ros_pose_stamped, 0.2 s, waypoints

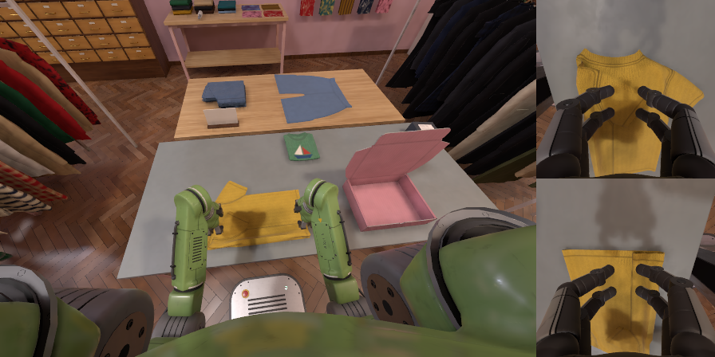R 358 -180 89, 16 0 -99, -99 -1 -16, 29, tips 18 -23 146, 18 22 146, -18 22 146, -18 -22 146. L 376 162 90, 16 0 -99, 99 1 16, 32, tips 19 24 147, 18 -24 146, -18 -24 146, -18 23 146. Base. Camera 101 -9 766, 55 -7 -83, -12 -99 0
right_pose: {position: {x: 0.3578, y: -0.1804, z: 0.0894}, orientation: {x: -0.708, y: 0.701, z: -0.059, w: 0.058}}
right_gripper: {position: 0.0291}
right_thumb: {thumb_x: 0.0182, thumb_y: -0.0228, thumb_z: 0.1462}
right_index: {index_x: 0.0184, index_y: 0.0223, index_z: 0.1462}
right_middle: {middle_x: -0.0184, middle_y: 0.0224, middle_z: 0.1463}
right_ring: {ring_x: -0.0184, ring_y: -0.0222, ring_z: 0.1461}
left_pose: {position: {x: 0.3760, y: 0.1623, z: 0.0896}, orientation: {x: 0.701, y: 0.708, z: 0.057, w: 0.057}}
left_gripper: {position: 0.0319}
left_thumb: {thumb_x: 0.0185, thumb_y: 0.0241, thumb_z: 0.1465}
left_index: {index_x: 0.0184, index_y: -0.0238, index_z: 0.1459}
left_middle: {middle_x: -0.0184, middle_y: -0.0241, middle_z: 0.1461}
left_ring: {ring_x: -0.0184, ring_y: 0.0234, ring_z: 0.1462}
base: {forward: 0.0000, left: 0.0000, turn_left: 0.000}

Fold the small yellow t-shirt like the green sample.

right_pose: {position: {x: 0.3864, y: -0.1798, z: 0.0888}, orientation: {x: -0.709, y: 0.702, z: -0.045, w: 0.047}}
right_gripper: {position: 0.0314}
right_thumb: {thumb_x: 0.0182, thumb_y: -0.0235, thumb_z: 0.1463}
right_index: {index_x: 0.0184, index_y: 0.0239, index_z: 0.1465}
right_middle: {middle_x: -0.0184, middle_y: 0.0241, middle_z: 0.1466}
right_ring: {ring_x: -0.0184, ring_y: -0.0238, ring_z: 0.1464}
left_pose: {position: {x: 0.4118, y: 0.1540, z: 0.0901}, orientation: {x: 0.702, y: 0.709, z: 0.049, w: 0.046}}
left_gripper: {position: 0.0336}
left_thumb: {thumb_x: 0.0185, thumb_y: 0.0247, thumb_z: 0.1467}
left_index: {index_x: 0.0184, index_y: -0.0254, index_z: 0.1461}
left_middle: {middle_x: -0.0184, middle_y: -0.0253, middle_z: 0.1463}
left_ring: {ring_x: -0.0184, ring_y: 0.0247, ring_z: 0.1464}
base: {forward: -0.0002, left: -0.0002, turn_left: 0.000}
